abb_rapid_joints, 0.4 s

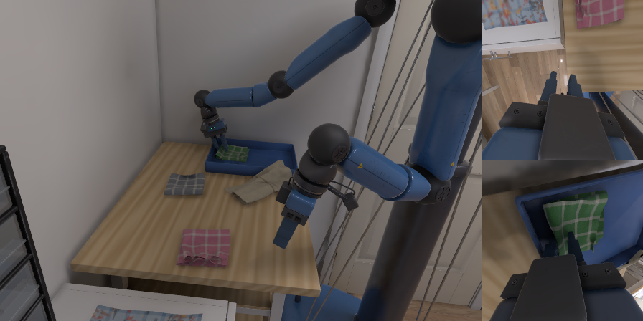R joints 20 38 41 -6 -100 74, 518 -400 30, -37 3 -93, -93 7 37, 22. L joints 21 -14 134 6 -106 -39, 362 300 151, 26 0 -97, -33 -94 -8, 24. Torso joints 788. Base. Camera 480 828 583, -3 -90 -44, -100 0 6
T_ROB_R: MoveAbsJ [20.0,37.6,40.9,-6.0,-99.6,74.4], vmax, fine, tool0;
T_ROB_R: g_MoveTo 22.1;
T_ROB_L: MoveAbsJ [20.7,-14.3,134.1,5.6,-106.0,-38.7], vmax, fine, tool0;
T_ROB_L: g_MoveTo 24.4;
Set_torso [787.6];
Set_base [0.0,0.0,0.0];

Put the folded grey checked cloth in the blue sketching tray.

T_ROB_R: MoveAbsJ [19.9,37.2,43.4,-6.0,-101.2,74.3], vmax, fine, tool0;
Set_base [-0.1,0.0,0.0];
